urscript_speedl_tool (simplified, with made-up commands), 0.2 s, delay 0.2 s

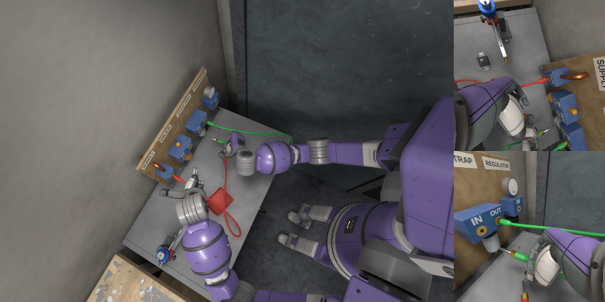R -89 891 354, -54 83 15, 29 2 96, 0, tips 18 39 106, 19 55 108, 6 45 63, -10 43 56. L -179 747 192, 3 42 91, 28 -87 40, 12, tips 18 -28 106, 17 -66 108, 7 -44 74, -10 -40 66. Base. Camera 971, -9 94 34, 100 9 0

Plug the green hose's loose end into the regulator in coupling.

right: speedl(in_tool([0.094, -0.014, -0.150, 0.02, 0.34, 0.37]), a=5)
right: rq_move(255)
right: set_thumb([0.000, 0.000, 0.000])
right: set_index([0.000, 0.000, 0.000])
right: set_middle([0.000, 0.000, 0.000])
right: set_ring([0.000, 0.000, 0.000])
left: speedl(in_tool([0.000, 0.000, 0.000, 0.00, 0.00, 0.00]), a=5)
left: rq_move(223)
left: set_thumb([0.000, 0.000, 0.000])
left: set_index([0.000, 0.000, 0.000])
left: set_middle([0.000, 0.000, 0.000])
left: set_ring([0.000, 0.000, 0.000])
set_base([0.000, 0.000, 0.00])
